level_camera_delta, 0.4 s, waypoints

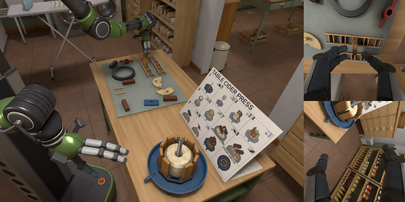R -117 478 275, 76 64 -9, 63 -77 -7, 126, tips 0 -75 146, 12 74 147, -12 74 147. L -40 633 1204, 0 100 0, -33 0 95, 33, tips 0 26 145, 12 -25 147, -12 -25 147. Base. Camera 773, 0 67 74, 100 -1 0

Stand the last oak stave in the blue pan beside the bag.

R500500500500500500500t500500500i500500500m500500500 L499524501500497500484t500491500i500509500m500509500 B500500500
